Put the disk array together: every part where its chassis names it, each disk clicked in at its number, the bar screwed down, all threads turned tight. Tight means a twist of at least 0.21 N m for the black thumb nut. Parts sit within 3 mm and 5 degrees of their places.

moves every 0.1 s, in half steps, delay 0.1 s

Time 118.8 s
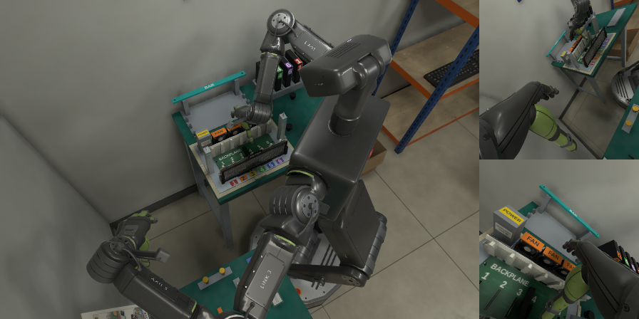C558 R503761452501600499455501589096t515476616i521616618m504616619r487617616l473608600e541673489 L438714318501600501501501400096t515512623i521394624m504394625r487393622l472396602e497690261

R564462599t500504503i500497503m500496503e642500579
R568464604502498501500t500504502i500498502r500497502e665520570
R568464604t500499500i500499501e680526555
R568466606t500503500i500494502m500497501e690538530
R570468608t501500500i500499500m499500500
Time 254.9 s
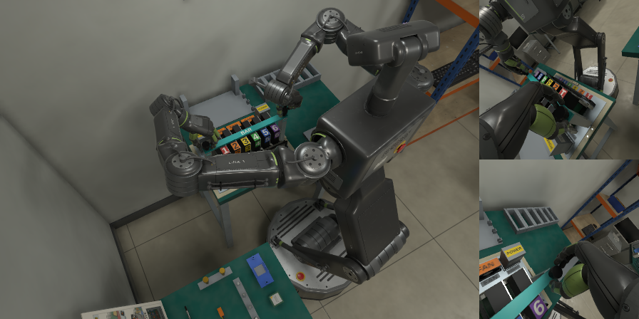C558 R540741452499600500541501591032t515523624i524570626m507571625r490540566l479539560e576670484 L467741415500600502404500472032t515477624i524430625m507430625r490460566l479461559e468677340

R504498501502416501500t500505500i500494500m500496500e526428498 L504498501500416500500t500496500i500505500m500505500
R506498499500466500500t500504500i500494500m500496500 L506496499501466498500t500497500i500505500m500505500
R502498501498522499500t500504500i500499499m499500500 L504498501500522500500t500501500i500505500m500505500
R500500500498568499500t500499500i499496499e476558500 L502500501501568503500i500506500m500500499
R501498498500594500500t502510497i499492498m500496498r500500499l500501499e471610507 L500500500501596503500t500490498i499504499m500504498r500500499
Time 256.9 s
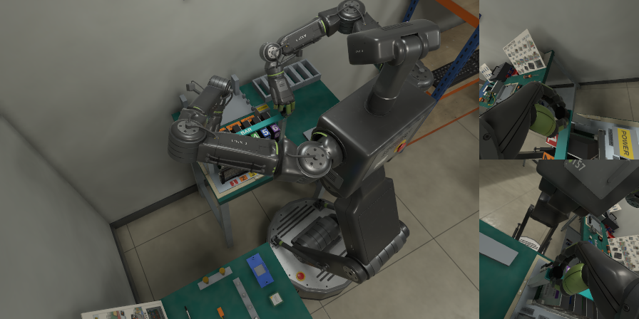C558 R540740453501600501521501402019t515529624i524563625m506564625r490541557l478541551e601676502 L468741415499600502561499579018t516471624i524438625m505438625r490459557l479459552e467669363

R503500495501602503500 L501498498502602501500
R502500494502604501500 L501500498502602501500
R502498494499580502500 L501498498502580501500
R501498496498540503500 L502498497500540500500
hold
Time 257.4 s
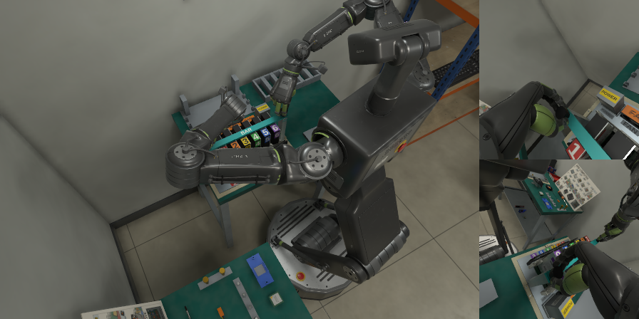C558 R540740453501600500445500417019t514529624i524562625m506564625r490542556l478541551e614666504 L468740415499600502599501512019t516471624i524438625m506438625r490458556l478459551e468670348

hold
hold
Lt500475491i497513496r500499499
R502498497502496501500t503521493i499491497m500492497r500501499 Lt499481494i498510497m500509496r500499500
R502498497502486501500t501507498i500497499m500497499r500501500 L501498498500488500500t500493498i499503499m500503499
R502498497499470502500t500499500i500501500m500501500r500499500 L501498498500472500500t500501500i500499500m500499500r500501500
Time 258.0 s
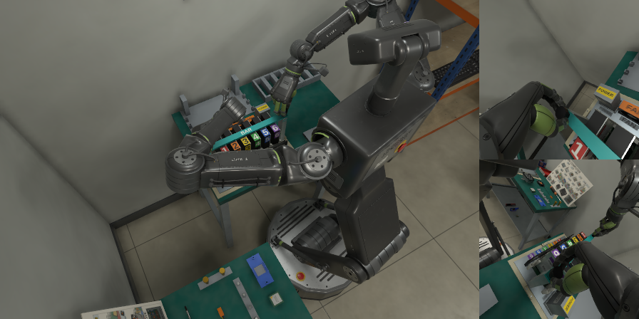C558 R540740453500600500441500419019t514529624i524563625m506564625r490542556l478541551e615665504 L468741415500600502600500507019t516471624i524437625m506438625r490457556l478458551e468670346

R501500498499438502500t500497500i499503500m500503500r500499500 L501498498500438500500t500503500i500497500m500497500
R501500498502404501500t500496500i499505500m500505500 L501498498500406500500t500504500i500495500m500495500
R501498498501388503500t500496500i500507500m500507500r500499504l500500503 L500498500498390499500t500505500i500494499m500494500r500500503l500501504
R501498498499384502500i500505500m500503500l500499503 L500498500498386499500i500495500r500501504l500501503e501504566
R501498498500384500500t500499500i500502500r500499507l501498506 L503498499498388499500t500501500i499498500r500501507l501502506e506488555
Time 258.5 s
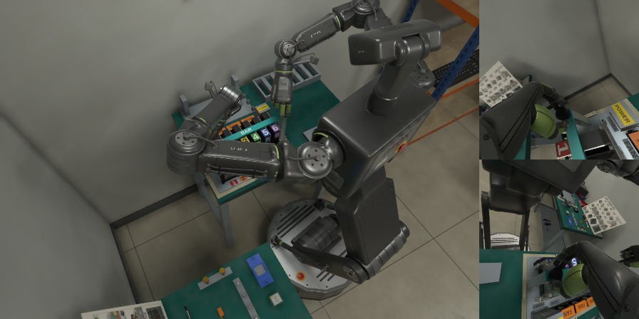C558 R540740453500600500511500401032t515523625i524569625m506571625r490541558l478541553e599677501 L468741415500600502568499573031t516477624i524431625m506432625r490458558l478459553e467670364

R504498498502386501500l500498504 L504496498500388500500t500499500l500500503
R504498498502386501500t500501500r500500504l500500503 L503494499500388500500m500499500r500500504l500500503e502504523
R503498499502386501500m501500501l500500502 L504496498498388499500l500500502
R502498501502386501500r500500502 L503496499500388500500r500500502
R502498501502386501500e451480455 L503498499500388500500t499500500
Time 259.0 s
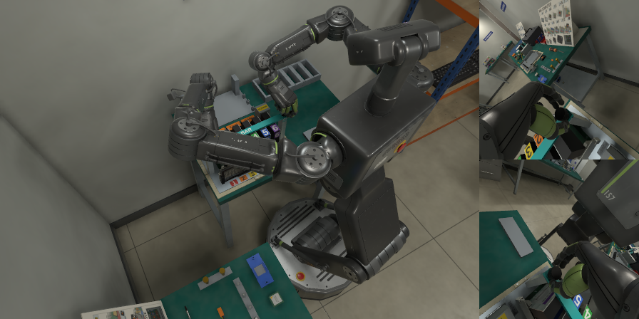C558 R540741452499600500587500450032t515523625i524570625m506570625r490540565l478540558e582678491 L467741415500600501482499598033t516477624i523430625m506430625r490459564l478460558e468670369

R503498499502386501500l500500501e465504469 L504498501500388500500l501500501
R504498501502388501500 L506498499499388497500
R504500501502388501500 L504496501501388498500
R503500499502388501500 L504498501500388500500
R503496499500388500500 L506496499500388500500
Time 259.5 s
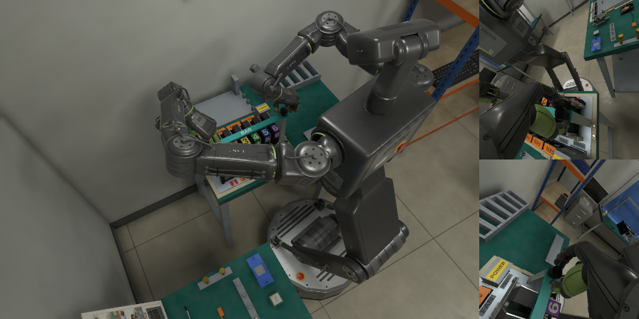C558 R540741453499600500581501559032t515523625i524570625m507570626r490540566l478539559e573676484 L467741415500600502403499524033t515477624i523430625m506429625r490459566l479460559e466675353

R503498499500388500500t500506500i500495500m500494500 L506496499500388500500t500496500i500505500m500504500
R503498499502388501500e522426500 L504498501500388500500
R504498501502396501500t500505500i500495500m500494500e528414497 L504498501501396498500t500496500i500505500m500504500
R504496501500440500500t500505500i500500499m500499499 L506496499501440498500t500496500i500505500m500504500
R503498499498494499500t500506498i500497499m500496498 L506496499500494500500t500501500i500505500m500504500
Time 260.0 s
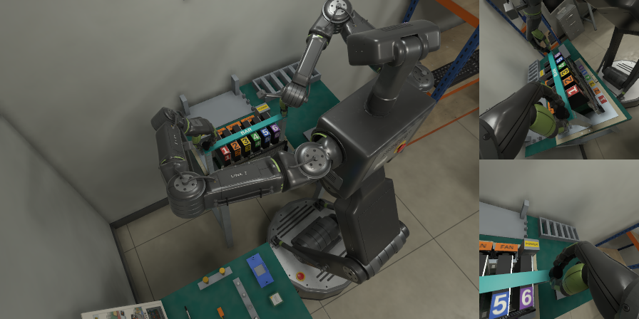C558 R540741453499600501502500600023t515528625i524566626m507566626r490540566l478539559e578663484 L467741415500600501422501437025t515474624i523435625m506433625r490459566l479460559e471679332

R500500500498548499500t500515495i499491498m499491496r500500497l501500498e480530494 L502500501499546502500i500505500m500499500
R500498500500584500500t501518494i498489498m499488496e471572497 L499500502501584503500t501495499i500502499m500502499
R502498501500600500500m499490496r500500497l501500497e476580500 L500500500502600501500t501485497i499506498m500506498r500500498l500500498
R504498501500602500500t504519494i498490497m500489496r500500497 L501498498502604501500t502477493i498512496m499511496r500500497
R504498498500604500500t505523492m500488495l500500498 L502496497501604503500t502474491i497516494m499512495l500500497
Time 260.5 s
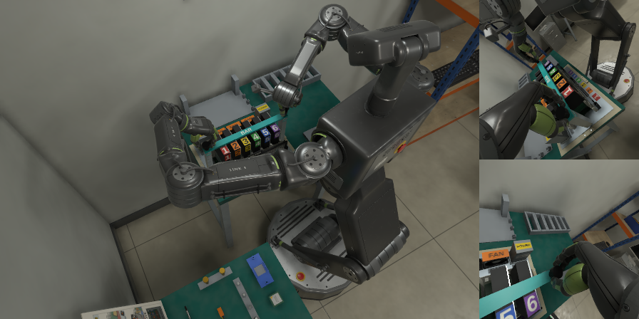C558 R540741453499600500552501585019t513530624i523564625m506564625r491540563l479539557e574675484 L467741415500600502401500484021t516472624i524436626m506436625r490459565l479460558e467677348

R504498498500602500500t505525491i499488496m500487495r500500497l500500498 L502498497499604502500r500500497e496484584
R504498498500602500500t504526490l500501498 L502498497499604502500t502475491i498517494m500512495r500500497l501499498
R506498499498602499500t503523492i498489496m500489495r500500497l500501498e511504512 L501496498501604503500r500500497l501499498
R506498499498602499500t503518494i498492497m500491496l500501498e518466512 L501498498501602503500r500500497l500499498
R504498498500602500500t503522493i498491497m500490496r499501498l500501498 L502498497499602502500
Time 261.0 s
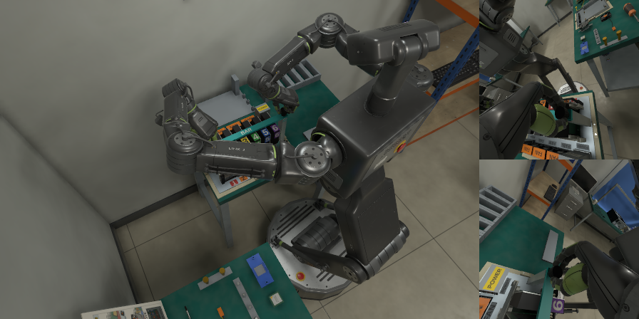C558 R540741453500600500600500507019t515529624i524563625m506564625r491540559l479540553e576676486 L468741415500600502431499572020t514471624i525437625m506437625r490459560l479459554e467673365

R504498498500604500500t504525491i498490497m499489496l500501498e541490532 L502496497501602503500r500499497l500500498
R504498498500602500500t504527490i498488496m499488495r500501499e551508542 L501498498501602503500
R506498499500602500500r500501499 L501498498502602501500t504473491i497515495l500499498
R505498496500602500500 L501498498500604500500r499499499e502484494
R505498496500602500500r500501499 L501498496502604501500
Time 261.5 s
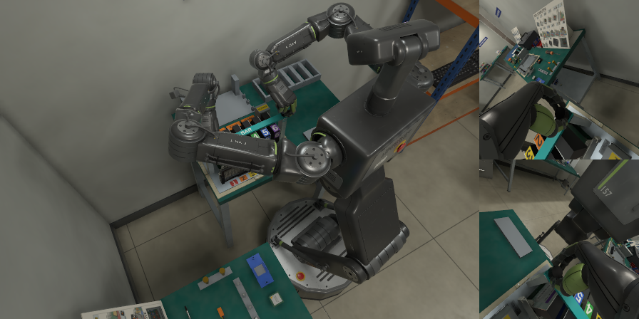C558 R540741453500600501563501423019t515530624i524563625m506563625r490542557l478541551e590676496 L468741415500600502518498598020t514472624i524438625m506437624r491459557l478459552e467670368

R505498496500602500500 L502498497502602501500
R505498496500604500500 L502498497502602501500e500492457
R505498496500604500500 L501500498502602501500
R505498496500602500500 L501500498502602501500
R503498495500594500500 L504500498500596500500
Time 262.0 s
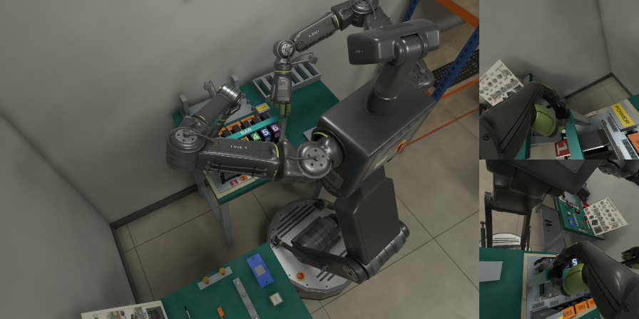C558 R540741453501600500483500402019t514529624i524563625m506563625r490542556l478541551e607672503 L468741415500600502586499551020t515472625i524438626m506438624r490458556l478458551e467668358

R504498493499560502500 L504500498499560502500
L504500498499522502500
L503500499500504500500
hold
R503498495502498501500 Lt502473490m500509496r500499499
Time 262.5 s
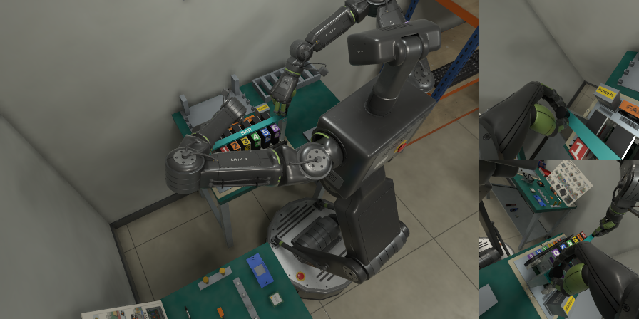C558 R540741453500600499441499420018t514529624i524563625m506563625r490542556l478541551e614664503 L468741415499600501600501506019t516472625i524437626m506438624r490458556l478458551e468671346

R503498495502496501500t505521493i498492497m500491496 L501500498500496500500t501479493i498512496m500507497
R503498495502486501500t502507498i499497499m500497499 L501500498500488500500t500493498i499504499m500503499r500499500
R503498495502470501500t500499500i500501500m500501500 L501500498500472500500t500501500i500499500m500499500r500501501
R503498495502436501500t499497500i500503500m500503500 L501500498500438500500t500503500i500497500m500497500
R505498496501404503500t499496500i500505500m500505500 L501498498498404499500t501504500i500495500m500495500
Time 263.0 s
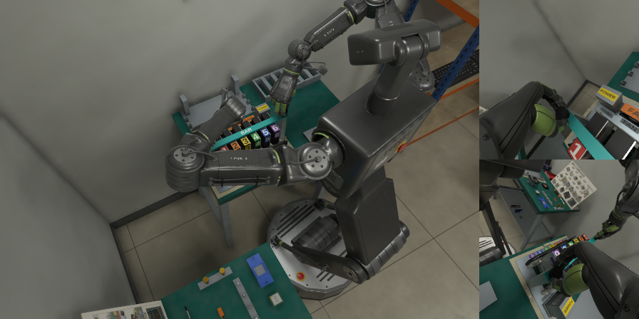C558 R540741453500600500448500414021t514528624i524564625m506564625r490542556l478541551e613666504 L468741415499600502599500516022t515474625i524437626m506437625r490458556l478458551e468670349

R503498499499388502500t500496500i500506501m500506500r500500503l500500503 L500498500498388499500t500504500i499492500m500493501r500502503l501502502e499498584
R500498500499384502500t501497500r500499504l500499503 L502498501498386499500i499495500m500496501r500501506l500501503
R501500498502384501500t501499500i500502500m500502500r500498507l501498506 L503496499498386499500t499500500l500502506e506488555
R502500497502384501500l500499503 L504496498500388500500r500500503
R504498498502384501500r500499504l500500503 L504494498500388500500m500499500r500500502l500500503
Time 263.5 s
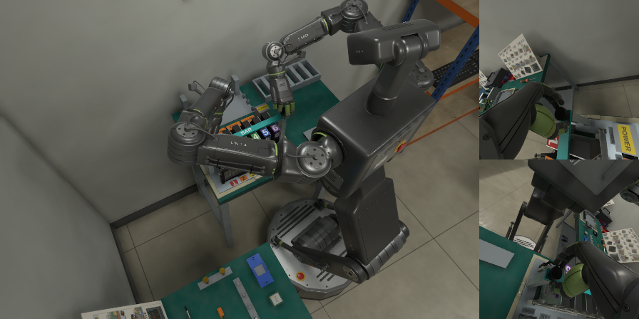C558 R540741453500600500550500413033t514522625i524570625m506571625r490540562l479540556e589677496 L467741415500600502533499594033t515478625i524429626m507430625r490460562l478460556e468669368

R506498499502386501500l500500502 L504496498498388499500i500501500r500500502l501500502
R504498501502386501500r500500502 L503496499498388499500r500500502e496516495
R502498501502386501500e449482454 L503498502500388500500r500500502
R502498501502386501500l500500501e464504468 L504498501500388500500r500500502l500500501
R504500501502386501500t501501500 L504498498500388500500
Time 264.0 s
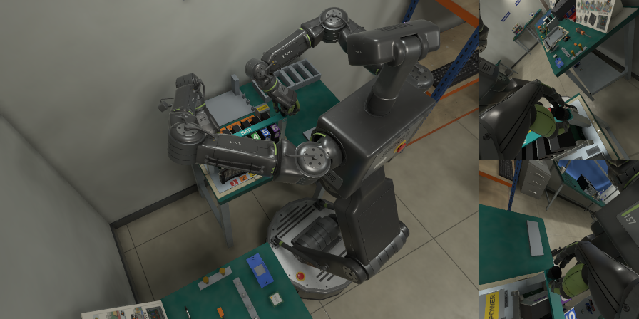C558 R540741452499600500599501490033t514523624i524570625m506571625r490540565l478540558e577676487 L467741415500600501443499582033t515477625i524430626m507429625r490460565l479461559e467672367

R503498499502388501500l500499501 L503496499500388500500
R503498499502388501500 L506498499499388497500
R503498499502388501500e507490504 L506496499501388498500
R503498499502388501500t500505500i500496500m500495500e514472507 L506496499500388500500t500494500i500507500m500505500
R503498499500388500500e521422497 L504498501500388500500
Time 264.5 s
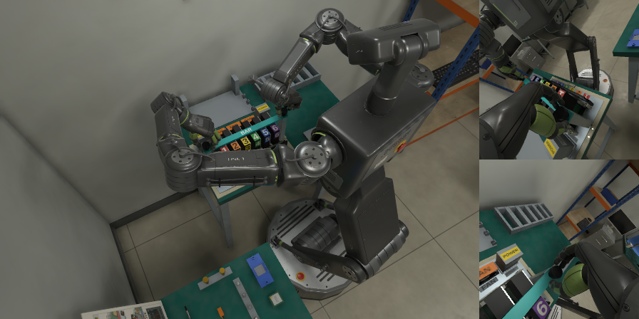C558 R540741452499600500559500581032t515523625i524570625m506571625r490540566l478539560e574675484 L467741415500600501400500492033t515477625i524430626m507429625r490460566l479461560e467676348

R504498501500396500500t500505500i500496500m500495500e530408499 L504496501500396500500t500494500i500507500m500505500
R504498501500440500500t500505500i500496500m501494500 L506498499501440498500t500498500i500502500m500506500
R503498499500492500500i500501500m501499500 L504498501501494498500t501500500m500506500
R500500500498532499500t500504499i499498500m500497499 L502500501499550502500t502490497i499507498m500504498r500500499l500500499
R500500500500556500500t501514496i499493498m499492497r500500498l501501498e478544497 L500498500501590503500t503481495i499510497m499505497r500500497l500500497
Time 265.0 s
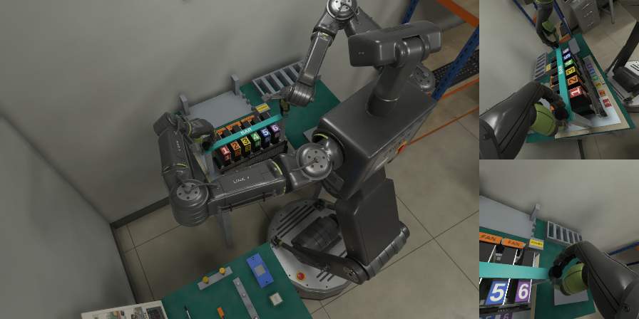C558 R540741452499600500499500600022t515529625i524567625m507566626r490540566l478539560e578662483 L468741414500600502423501437023t515474625i524436626m507436626r490460566l479461560e470678334

R502498501500568500500t503522492i498488496m499488494r500500497e480580508 L501498498502610501500t501478493i498511496m499507496l501500497
R503498499500570500500t504526490i498487496m499486494l501501497e487590513 L503498499502612501500t501478493i498512496m500509496r500500497
R504498501500568500500r500500497 L503496499499612502500t501476491i498514495m500511495r500500497l501499498
R504498501500568500500t504526490i498487496r500500497l500500498 L503496499501612503500t501474490i498515495m500512495l500500498
R504498501500568500500t504526490r500500497l500500498 L502496497501612503500r500500497l500500498
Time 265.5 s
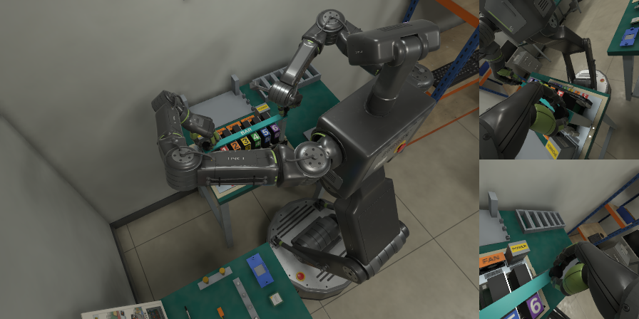C558 R540741452499600500557500582018t515531624i523565625m505564625r491540562l479540556e574678484 L467741415500600502405500530019t516470624i525437626m506436625r490460562l479460556e466676358

R506498499500568500500r500500497l500500498e495508497 L502496497501612503500t500482494i497511496m500508496l500500498e505486561
R506498499500568500500 L501496498499612502500m500508497r500499497l500499498
R506498499500562500500r500501497l500501498 L501496498499604502500i498510497l500499498
R506498499500540500500 L504496498499564502500r500499498l500499498
L502496497500524500500t501478492i498512496m500509496r500499498
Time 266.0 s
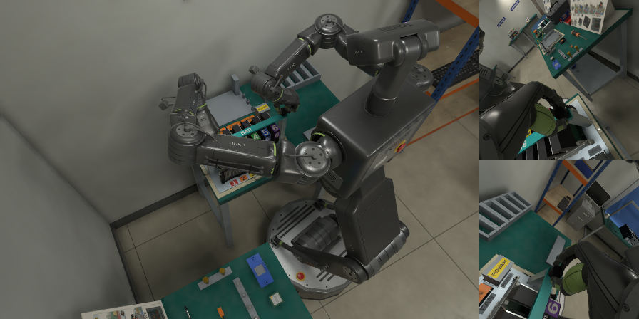C558 R540741453499600501593501536018t515530624i523565625m505563625r491541558l479541553e574680484 L468741415500600501472499596019t515471624i524438626m506436625r490459558l478459552e467673369

Rr499501499l500501498 Lt500476492i498513496m500510496l500499499
Lt500473490i498514495m500511495r499499499
R504498498498504499500 L501496498501504503500r499499499
R506498499498538499500r500502499e505496503 L501496498501536503500e503488507
R506498499500572500500e512472508 L502498497502572501500
